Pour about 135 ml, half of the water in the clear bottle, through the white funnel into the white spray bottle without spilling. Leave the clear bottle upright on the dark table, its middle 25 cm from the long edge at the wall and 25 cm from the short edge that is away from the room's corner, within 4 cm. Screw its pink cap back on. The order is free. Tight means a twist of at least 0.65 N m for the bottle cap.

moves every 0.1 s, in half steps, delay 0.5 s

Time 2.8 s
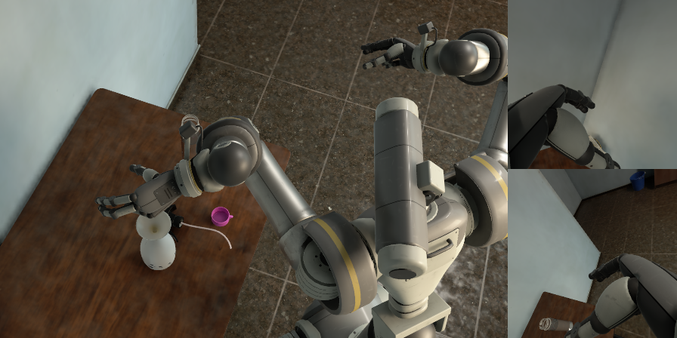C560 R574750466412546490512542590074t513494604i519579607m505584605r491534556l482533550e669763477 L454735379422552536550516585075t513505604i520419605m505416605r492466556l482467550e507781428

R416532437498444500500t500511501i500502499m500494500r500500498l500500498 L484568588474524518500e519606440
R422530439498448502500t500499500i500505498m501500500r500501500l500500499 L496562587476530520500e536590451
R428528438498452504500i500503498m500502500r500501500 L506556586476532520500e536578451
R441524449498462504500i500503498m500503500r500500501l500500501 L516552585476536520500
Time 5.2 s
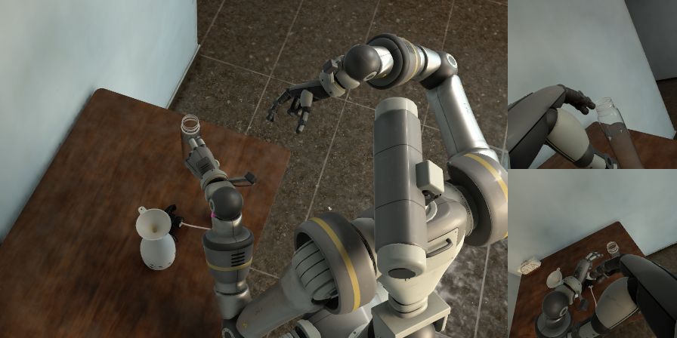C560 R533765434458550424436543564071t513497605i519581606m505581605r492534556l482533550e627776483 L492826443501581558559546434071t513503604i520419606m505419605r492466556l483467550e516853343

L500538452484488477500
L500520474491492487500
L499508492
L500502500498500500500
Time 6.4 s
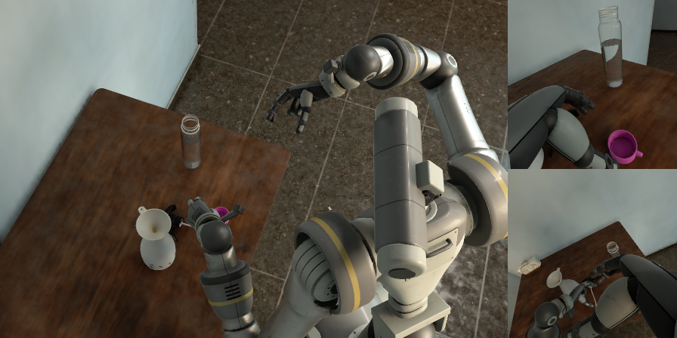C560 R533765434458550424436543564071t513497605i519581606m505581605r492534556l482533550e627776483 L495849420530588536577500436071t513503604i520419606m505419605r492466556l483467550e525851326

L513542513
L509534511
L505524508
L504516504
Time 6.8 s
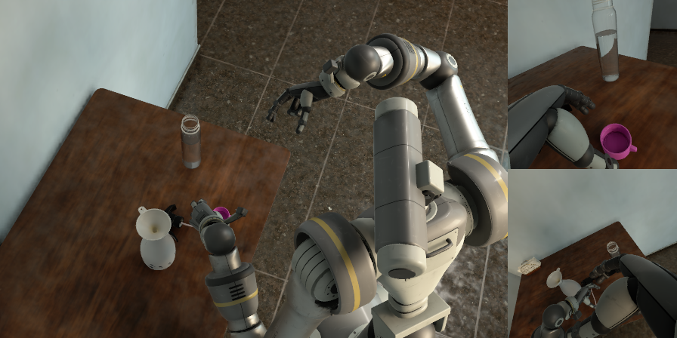C560 R533765434458550424436543564071t513497605i519581606m505581605r492534556l482533550e627776483 L498858422530588536577500436071t513503604i520419606m505419605r492466556l483467550e531853325

L502508502
hold
hold
L500500500t500498500i500499500
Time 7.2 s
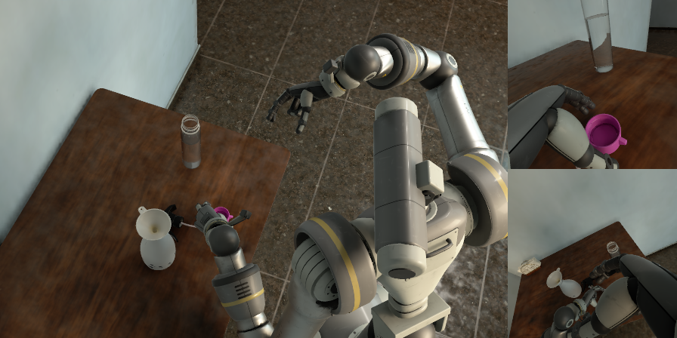C560 R533765434458550424436543564071t513497605i519581606m505581605r492534556l482533550e627776483 L500866425530588536577500436071t513503604i520419606m505419605r492466556l483467550e535854326

Lt500495500i500502500m500504500
Lt500494500i500504500m500505500
Lt500494500m500505500
Lt500494500i500503500m500505500
Lt500494500i500503500m500505500
Lt500495500i500503500m500505500
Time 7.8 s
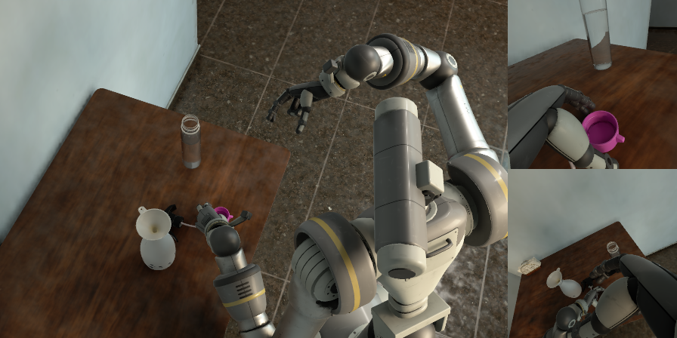C560 R533765434458550424436543564071t513497605i519581606m505581605r492534556l482533550e627776483 L500867425530588536577500436071t513502604i520419606m505419605r492466556l483467550e536854326

Lt500495500i500503500m500505500
Lt500495500i500503500m500505500
Lt500495500i500503500m500505500
Li500504500m500505500
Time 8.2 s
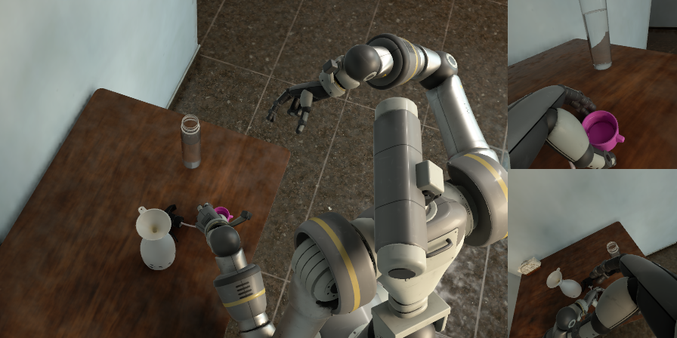C560 R533765434458550424436543564071t513497605i519581606m505581605r492534556l482533550e627776483 L500867425530588536577500436058t513494604i520423606m505425605r492466556l483467550e536854326

Lt500501500m501500500
Li500504500m500499500
Li500504500
Li500499500m500501500
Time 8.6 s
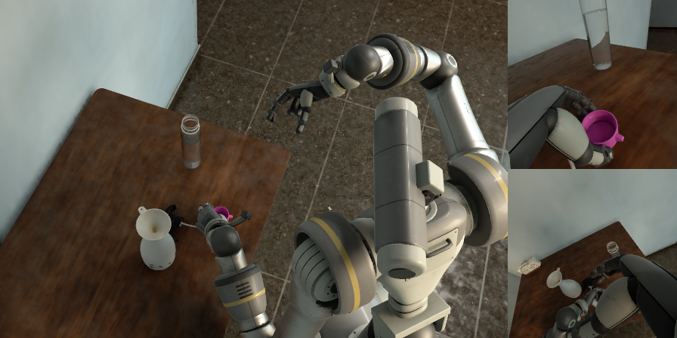C560 R533765434458550424436543564071t513497605i519581606m505581605r492534556l482533550e627776483 L500867425530588536577500436047t513489604i520427606m505431605r492466556l483467550e536854326

Lt500492499i500502499m500504499r500500499
Lt501484498i500505499m500508498r500500497l500500498
Lt501481497i499509499m500509498
Ll500500498
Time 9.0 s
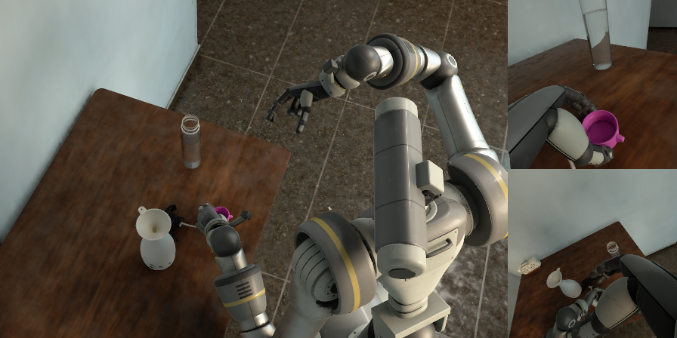C560 R533765434458550424436543564071t513497605i519581606m505581605r492534556l482533550e627776483 L500867425530588536577500436047t513490604i520431606m505431605r492466556l483467550e536854326

L500494500t501482497i499510499m500510498r500500498l500500498
L500488500r500500498
L500470502r500500498l501500498
L500446504502500500500r500500498
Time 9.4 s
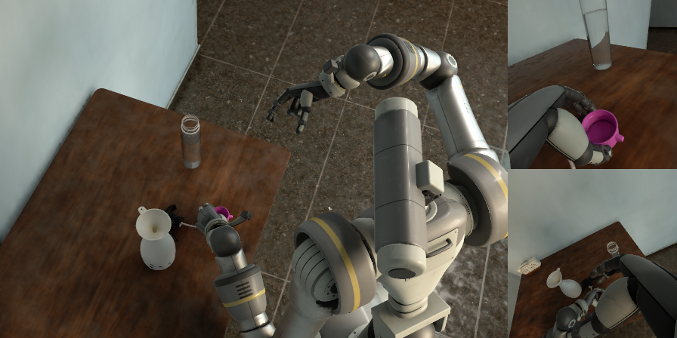C560 R533765434458550424436543564071t513497605i519581606m505581605r492534556l482533550e627776483 L500867425530588536577500436043t513487604i520431605m505433605r492466553l482467548e536854326

L502438520510500497500r500500498l500499498
L506444542522502496500
L510458565533502493500r500499498l500500498
L514474583545502492500
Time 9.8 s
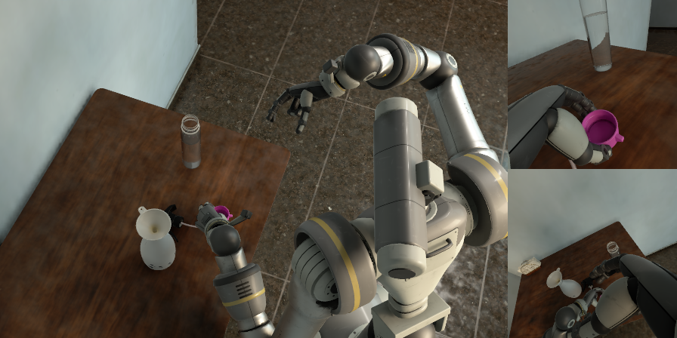C560 R533765434458550424436543564071t513497605i519581606m505581605r492534556l482533550e627776483 L500863425530588536577500436043t513487604i520432605m505433605r492467551l482467546e534854327

L516482583553500489500l500499499
L517480573557496489500e535510515
L517472553557494489500r500499499e526504498
L517464531557494491500e512498481
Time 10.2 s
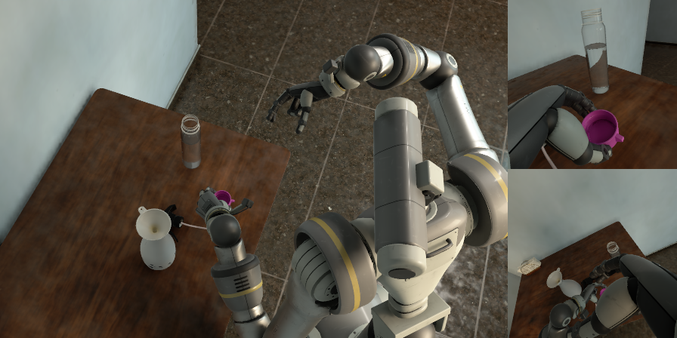C560 R533765434458550424436543564071t513497605i519581606m505581605r492534556l482533550e627776483 L501851434533581549576508436042t513487604i520432605m505434605r492466549l482466544e532856334

L519456508555496491500e495488462
L519448488553498491500e477480450
L522438472554500493500r499499499
L522432460554502495500
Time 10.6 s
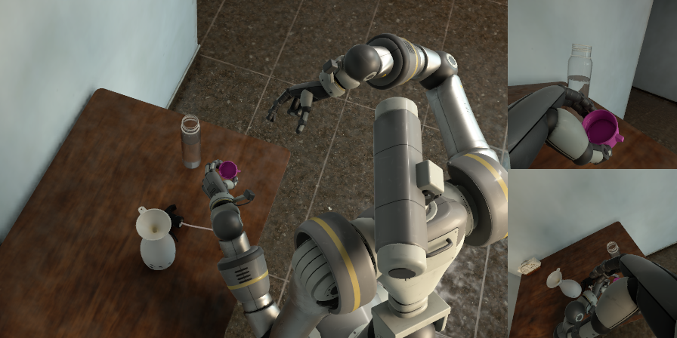C560 R533765433458550424436543564071t513497605i519581606m505581605r492534556l482533550e627776483 L505845451538551578579527444042t513487604i520432605m505434605r492465548l482465543e540859339

L522426452552506497500
L522422450548508500500e408440458
L524420452548510500500
L524420452546512502500
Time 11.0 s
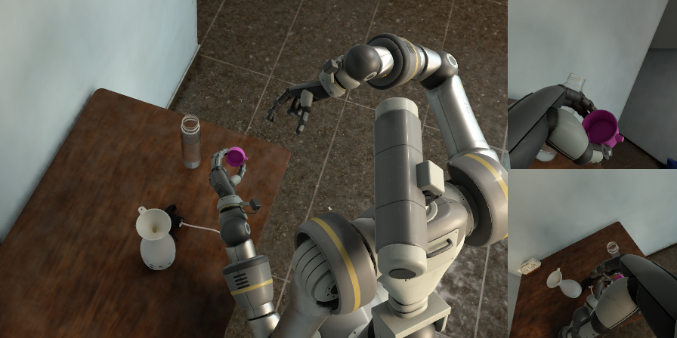C560 R533765433458550424436543564071t513497605i519581606m505581605r492534556l482533550e627776483 L510832450538513591581542460042t513487604i520432605m505434605r492465547l482465543e534855328

L520418452547512506500
L520416452551512507500
L520414454553514511500
L516416456555514513500
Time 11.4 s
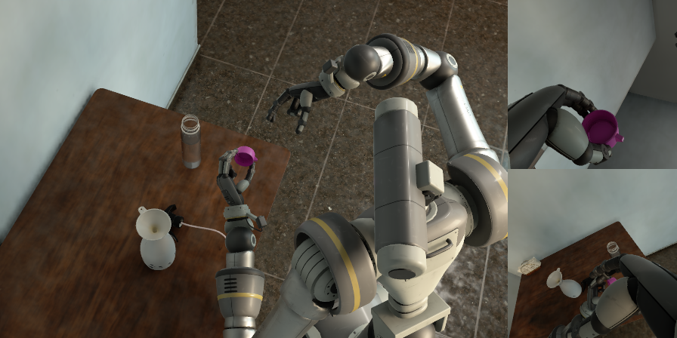C560 R533765434458550424436543564071t513497605i519581606m505581605r492534556l482533550e627776483 L515814439543478587580553473042t513487604i520432605m505434605r491464547l482465543e515842318

L512422461554512515500
L513428465552510515500
L509444471543510514500
L506464481529506509500
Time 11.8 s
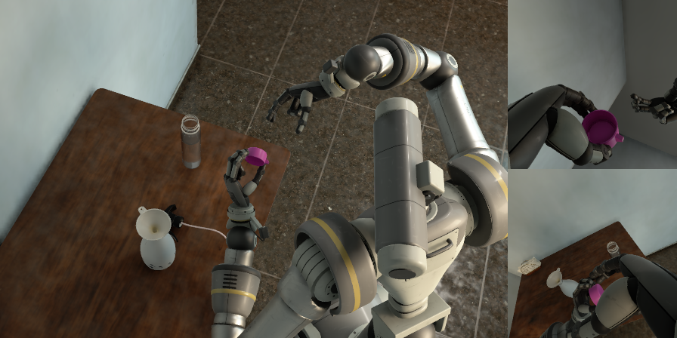C560 R533765434458550424436543564071t513497605i519581606m505581605r492534556l482533550e627776483 L520795428554451569575566488042t513487604i520432605m505434605r491464547l482465543e507838320

L503480492514502505500
L502492496506502501500
hold
hold
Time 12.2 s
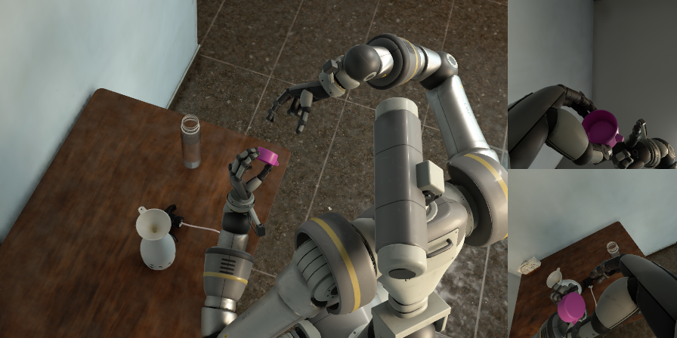C560 R533765434458550424436543564071t513497605i519581606m505581605r492534556l482533550e627776483 L523779419565437542566574509042t513487604i520432605m505434605r491464547l482465543e501838330

R500500498
R495504490
R490510479502502500500
R485516465504504500500
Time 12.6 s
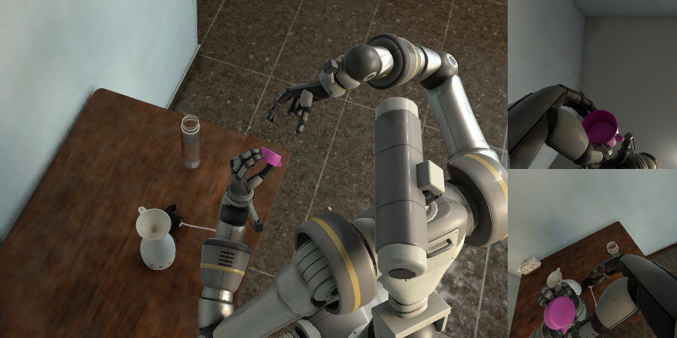C560 R533765434458550424436543564071t513497605i519581606m505581605r492534556l482533550e627776483 L524776417567435536565575513042t513487604i520432605m505434605r491464547l482465543e500839332

R480520456506504499500
R480522454504504500500
R480522460502502500500
R483520469
R486516477
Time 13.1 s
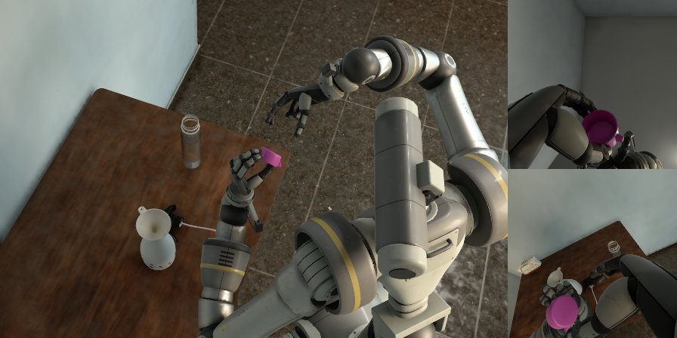C560 R532767430457551425437542565071t513497605i519581606m505581605r492534556l482533550e624775482 L524776417567435537565575513042t513487604i520432605m505434605r491464547l482465543e500839332

R490512483
R493508489
hold
R500502500
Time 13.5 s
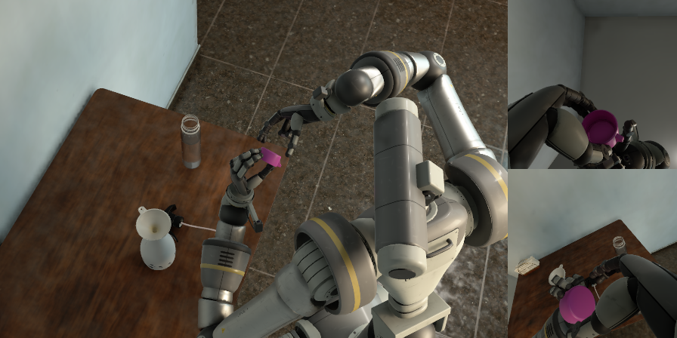C560 R527772421456553428439541568071t513497605i519581606m505581605r492534556l482533550e617775480 L524776417567435537565575513042t513487604i520432605m505434605r491464547l482465543e500839332

hold
R500500500
Rt500501500m500498500
Rt500504500i500497500m500495500
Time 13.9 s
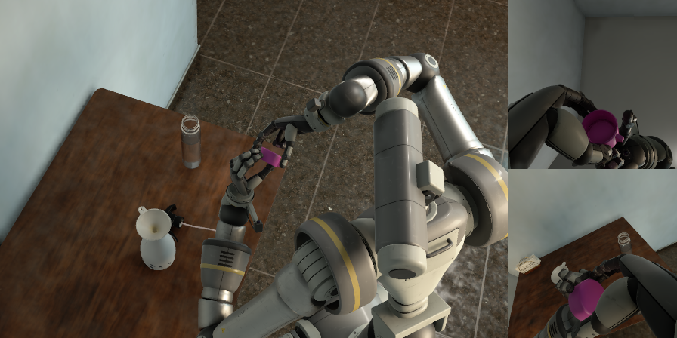C560 R525774418456553428439541568071t513497605i519581606m505581605r492534556l482533550e615775480 L524776417567435537565575513042t513487604i520432605m505434605r491464547l482465543e500839332

hold
Rt500503500i500497500m500495500 Lt502481496
Rt500503500i501497500m500495500
Rt500503500m500495500
Rt500503500i500497500m500495500
Rt500503500i500497500m500495500
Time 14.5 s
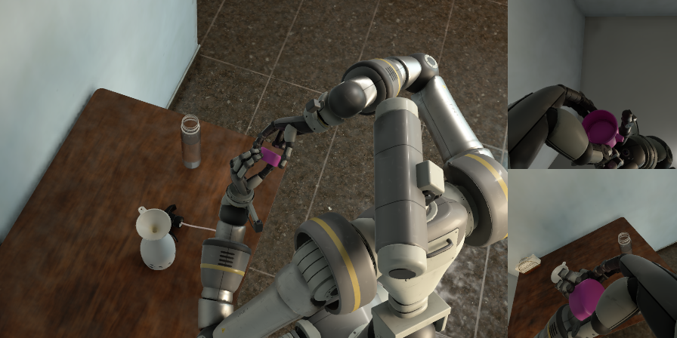C560 R525774418456553428439541568065t513500605i519579606m505577605r492534556l482533550e615775480 L524776417567435537565575513042t513487604i520432605m505434605r491464547l482465543e500839332

Rt500503500m500495500
Rt500503500i500497500m500495500
Rt500503500m500500499
Rt500503500i500497500m500501500
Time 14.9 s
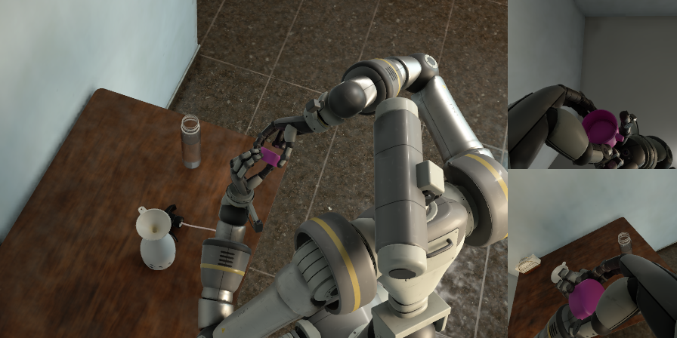C560 R525774418456553428439541568057t513504605i520576606m505571605r492534556l482533550e615775480 L524776417567435537565575513042t513487604i520432605m505433605r491464547l482465543e500839332

Rt500504500i500497500
hold
Rt500504500i500497500
Rt500504500i500496500
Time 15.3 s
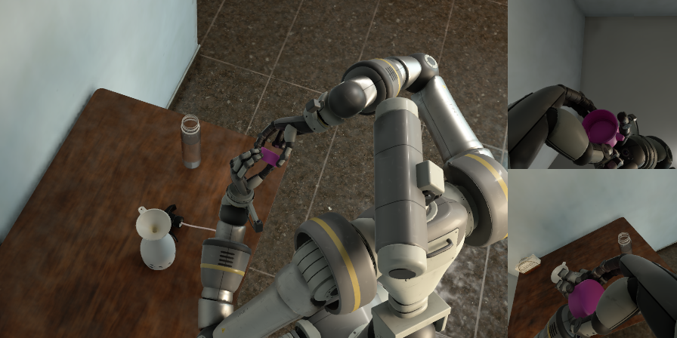C560 R525774418456553428439541568051t513507605i520572606m505568605r492534556l482533550e615775480 L524776417567435537565575513042t514487604i520431605m506433605r491464547l482465543e500839332

Rt500500499
Ri500500499
Rt501517497i499492499m500491498r500500499
Rt503534491i498484497m499483495r500500497l501500498
Rt504544483i498477495m499478493
Rl501500498
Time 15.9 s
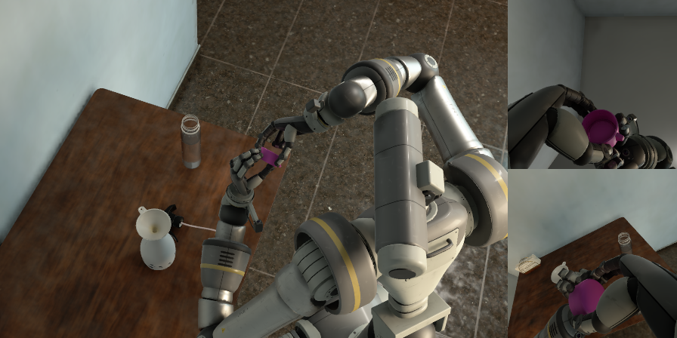C560 R525774418456553428439541568045t513511605i520568606m505570605r492534556l482533550e615775480 L524776417567435537565575513042t514487604i520431605m506433605r491464547l482465543e500839332

Rt504543481i498475493m500476492r500500498l501500498 L500500500
Rr500500498
Rt504540484i497477494m501478493r500500498l500500498
Rt503533489i498482496m500482495r500500498l500500498 Lt500486498i500507500m500507499
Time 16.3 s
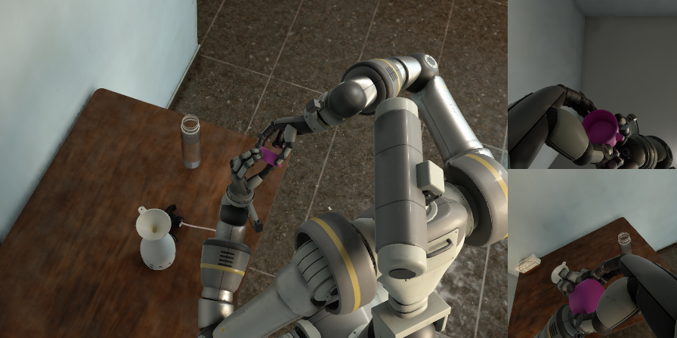C560 R525774418456553428438541567041t513513604i520567605m505568605r492534554l482533548e615775480 L524776417567435537565575513042t514487604i520431605m505434605r491464547l482465543e500839332

Rt503532490m500483496r500500498 Lt500495500i500502500m500502500
Rr500500498l500501498 Lt500501500i500499500m500499500
Rr500501498
Lt500501500i500499500
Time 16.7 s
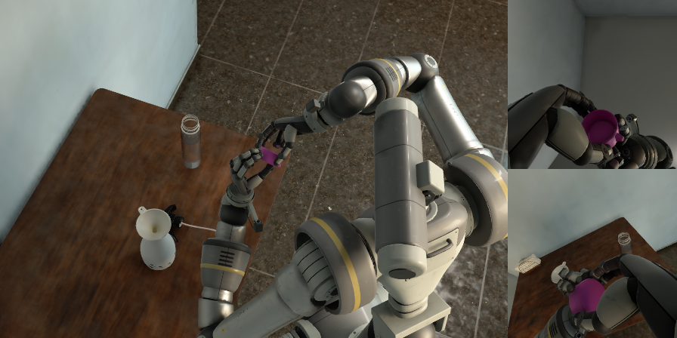C560 R525774418456553428439541568041t513514604i520566605m505568605r492533551l483533546e615775480 L524776417567435537565575513042t513487604i520431605m505433605r491464547l482465543e500839332

Lm500499500
Lt500503500i500497500m500497500
Rr500501499l500501499 Lt500507500i500494500m500493500r500501502l500501502
Lt500508500i500493500m500492500r500501503l501502503
Lm500495500r501503504l500502504
Li500499500r500501505
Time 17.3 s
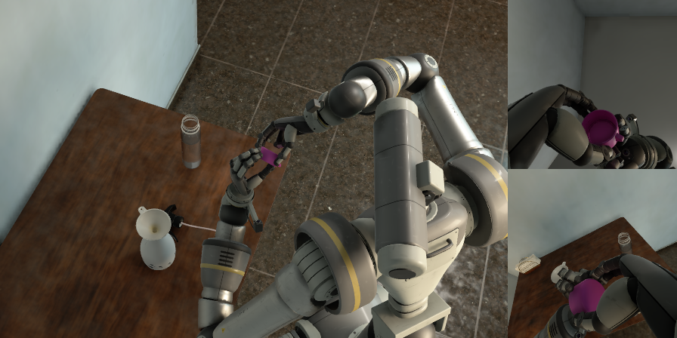C560 R525774418456553428439541568041t513513604i521566605m505567605r492534548l482534544e615775480 L524776417567435537565575513046t513489604i520430605m506432605r491464547l482465543e500839332

Rr499501499
L498502498r500499503l501500501
L493506493r500500502l501500501
L488514481r500500502l501500501
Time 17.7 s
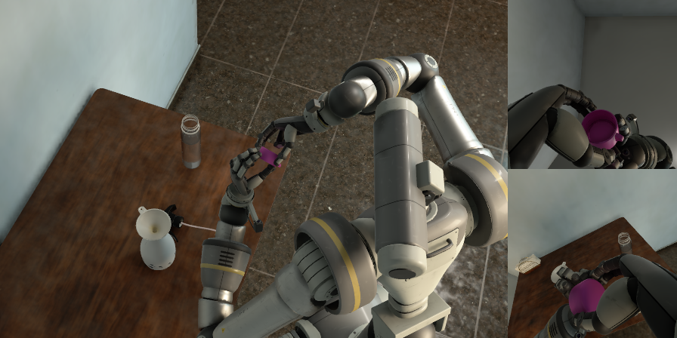C560 R525774418456553428439541568041t513513604i521566605m505567605r492535548l482535543e615775480 L524776417567435537565575513060t513496604i520423605m506424605r491465549l482466545e500839332

L481526466l500500501
R500500502 L474534456500498498500l500500502
R503498510502502500500 L472542460495494494500
R506498520504502500500 L478548474489488489500
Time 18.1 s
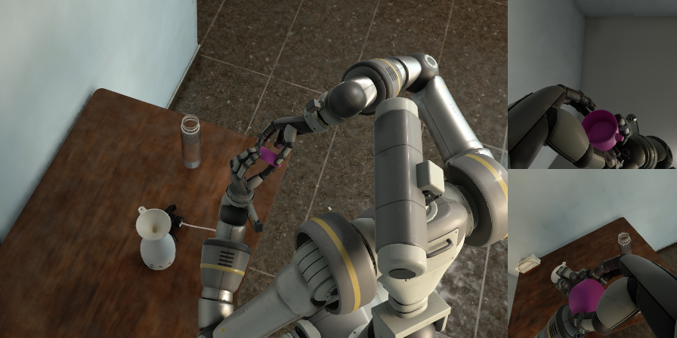C560 R525774418456553428439541568041t513513604i521566605m505567605r491536547l482535543e615775480 L523777417567435537565575513062t513498604i520423605m506424605r492466554l482467548e500838331

R503510528508504499500 L485552491482482480500
R495526535514508499500 L490554505478476474500
R489540535518508498500 L491552515474472474500
R485548533520508498500 L492548521472472476500
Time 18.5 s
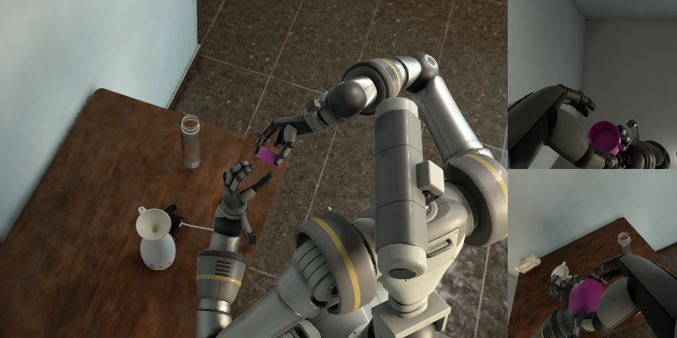C560 R525774418455553428439541568041t513513604i521566605m505567605r491536547l482535543e616775480 L518783409566435538566574514062t513498604i520423605m506424605r492466555l482467549e502834320

R485554533522508498500 L487544529472470474500
R487554533522508498500 L478540542470468475500
R491552533522508500500 L469538553472468474500
R493550533522506500500 L459538562474468474500
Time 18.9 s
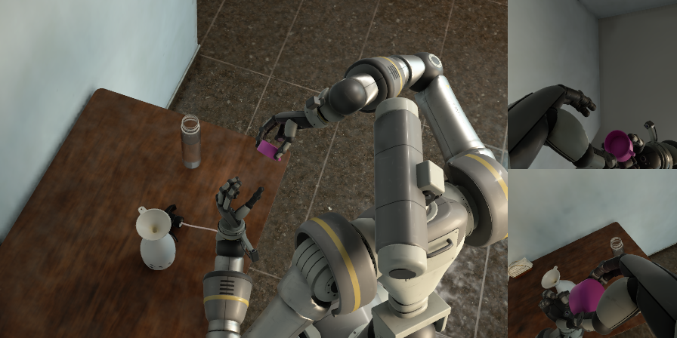C560 R525778425453559434442535573041t513513604i521566605m505567605r491536547l482535543e618776481 L514795409548433557574565514062t513498604i520423605m506424605r492466555l482467550e513836312

R495548533520506498500 L454542566476468476500e568556562
R497544530520506498500 L450546567478470476500e565552574
R498534524516504499500 L452552565478472476500e566546580
R499522516510502499500 L455556562478474476500e543534576
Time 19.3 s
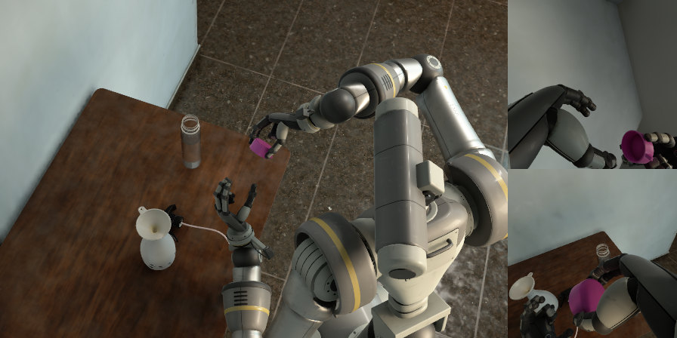C560 R522790433450569448447523581041t513513604i521566605m505567605r491536547l482535543e619778481 L509804417519442579582554520062t513498604i520423605m506424605r492466555l482467550e527845313

L461560562478476476500e510522567
R500502500 L465562561478478476500e489514561
L471566561478480474500e479508556
L479564556478484474500e475504553
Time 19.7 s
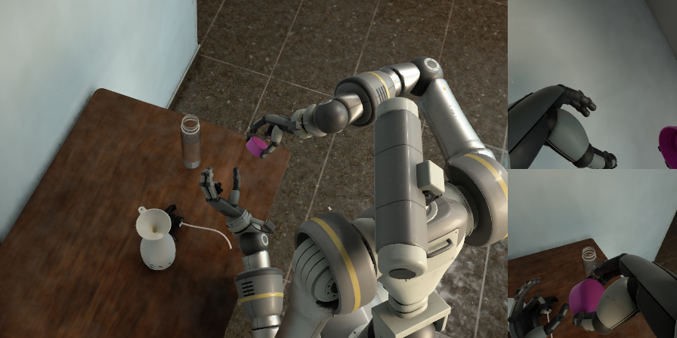C560 R521800440449577461450511586041t513513604i521566605m505567605r491536547l482535543e620781481 L498815432489456589585542531062t513498604i520423605m506424605r492466555l482467550e542857330

L486550543482490480500e486504541
L493534529487494487500e490502527
Ri496482496m501483495 L497516514e493500513
Le496500504
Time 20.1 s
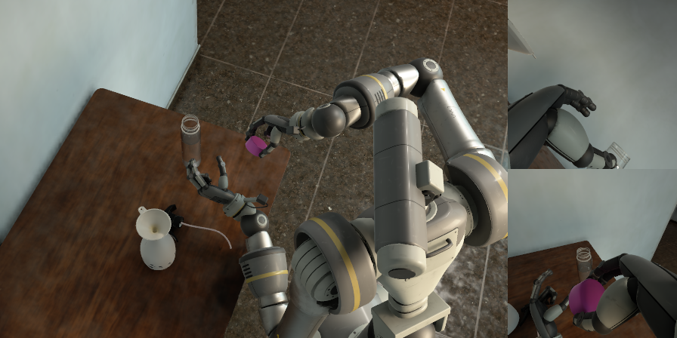C560 R521802442449578464451508587041t513513604i521566605m505567605r491536547l482535543e620781481 L489829446467475591586532540062t513498604i520423605m506424605r492466555l482467550e541860344

hold
hold
Rt504534488
R500500500 Lt500501500i500498500m500499500r500500501
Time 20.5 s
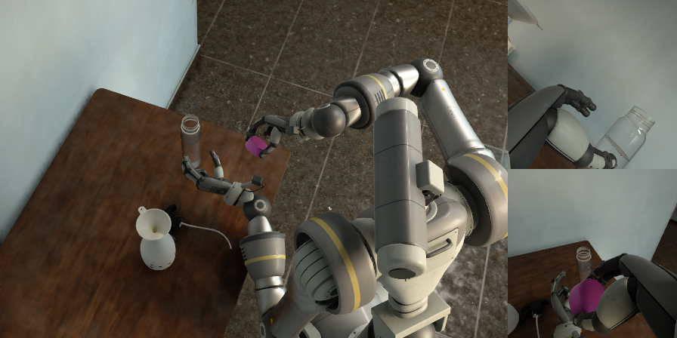C560 R521802442449578464451508587041t513513604i521566605m505567605r491536547l482535543e620781481 L486839455458491590587525543062t513498604i520423605m506424605r492466555l482467550e538861350

Lt500505500i499494500m499496500r500502510l501501503
Lt500510500i498490500m499491501r499492532l501500521
Lt500511499i498493500m498489500r497465545l498480539
Li498494499m498491500r498445535l493451534
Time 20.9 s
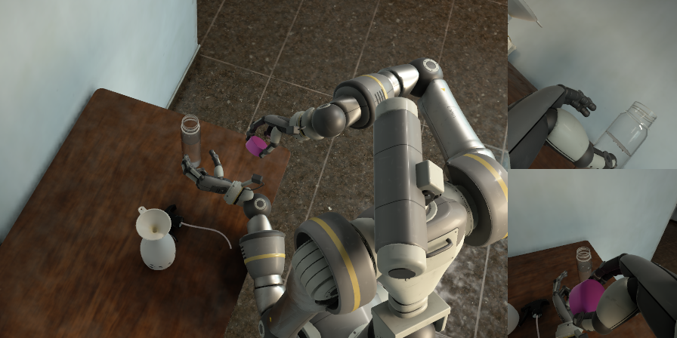C560 R521802442449578464451508587041t513513604i519566605m506567605r491536547l482535543e620781481 L486839455458491590587525543062t513498604i520423605m506424605r492466555l482467550e538861350

Lm499495499r499457515l494450516
Rt502534489i499481496 Lr500474500l496464497
Lr500489498l500488495
L498502502l500493497
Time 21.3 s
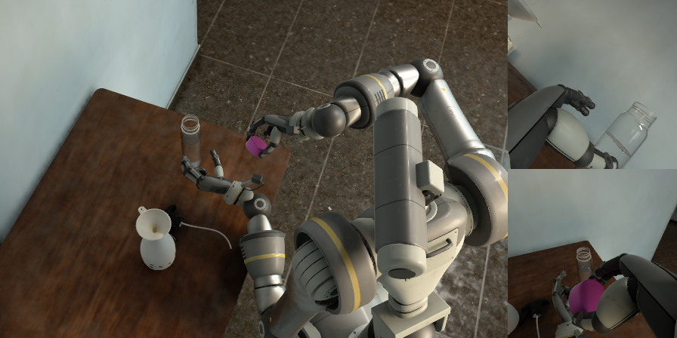C560 R521802442449578464451508587041t514513604i519566605m506567605r491536547l482535543e620781481 L486839455458491590587525543077t513505605i519415605m505417606r491466578l483470563e538861350

Rt502535488m499482495 L495504511l500495497
Rt502536488i498480496 L490508521
Rt502537487m499481495 L481510536
Rt503537486 L474510551e468494549
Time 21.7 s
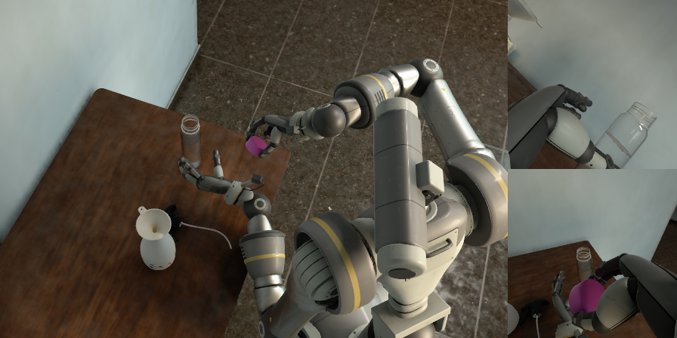C560 R521802442449578464451508587041t514513604i519566605m506567605r491536547l482535543e620781481 L486839455458491590587525543081t513510603i517411604m503411605r489414603l476418589e538861350

Rt503538486i498479495 L500500500
hold
hold
L500500500
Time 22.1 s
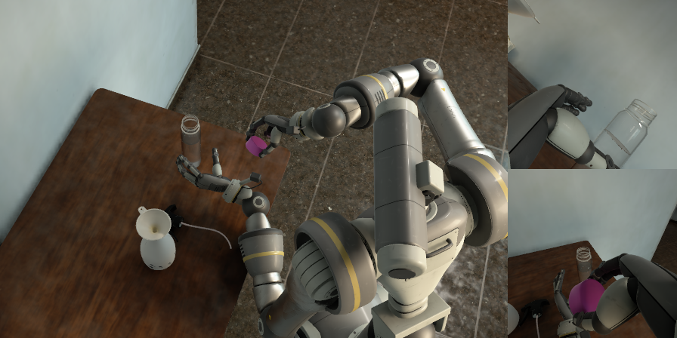C560 R521802442449578464451508587041t513513604i520566605m505567605r491536547l482535543e620781481 L484840458458491590587525543081t513510603i517411604m503411605r489410602l477412586e537861353

hold
R500494500t504539485m500479494 L500494500e506498501
R502478496502500502500i497478495e505488488 L500476500502500502500e529488507
R503458494504500502500t504540484m500479493e512472475 L500454498504500502500e545472514
R503446494t504541483i498477494m499478493e517458468 L502444498e550460516
